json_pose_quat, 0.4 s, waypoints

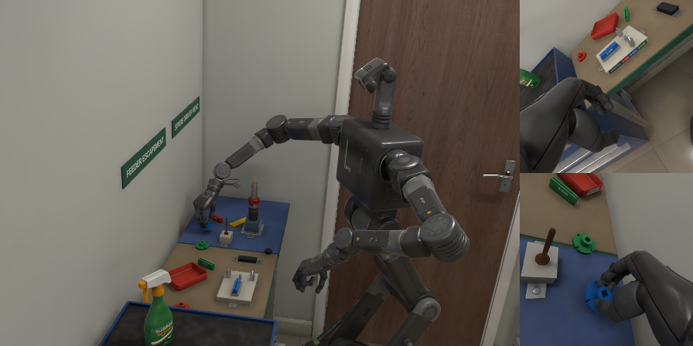R 502 -394 47, 0 0 -100, 82 57 0, 17, tips 15 29 124, 24 60 126, 6 62 125, -10 41 58, -21 41 52. L 301 229 111, 0 0 -100, -87 50 0, 31, tips 15 -24 124, 24 -70 126, 7 -70 125, -10 -40 66, -22 -39 59. Base. Camera 899 1495 1059, -29 -88 -38, -96 29 5
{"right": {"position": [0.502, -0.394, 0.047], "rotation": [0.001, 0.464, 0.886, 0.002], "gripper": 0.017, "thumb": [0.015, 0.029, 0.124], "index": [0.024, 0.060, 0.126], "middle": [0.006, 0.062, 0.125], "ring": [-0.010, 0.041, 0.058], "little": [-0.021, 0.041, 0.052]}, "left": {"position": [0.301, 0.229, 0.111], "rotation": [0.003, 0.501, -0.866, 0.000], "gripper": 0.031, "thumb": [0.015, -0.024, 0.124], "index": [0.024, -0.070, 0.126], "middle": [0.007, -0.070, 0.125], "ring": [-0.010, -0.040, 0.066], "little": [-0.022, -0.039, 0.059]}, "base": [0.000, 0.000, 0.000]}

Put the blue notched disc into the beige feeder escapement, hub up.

{"right": {"position": [0.522, -0.306, 0.082], "rotation": [0.001, 0.358, 0.934, -0.002], "gripper": 0.002, "thumb": [0.017, 0.047, 0.119], "index": [0.022, 0.050, 0.123], "middle": [0.006, 0.054, 0.122], "ring": [-0.011, 0.042, 0.057], "little": [-0.022, 0.042, 0.051]}, "left": {"thumb": [0.015, -0.023, 0.124], "index": [0.023, -0.071, 0.125], "middle": [0.007, -0.069, 0.125], "ring": [-0.010, -0.040, 0.065], "little": [-0.021, -0.039, 0.060]}}
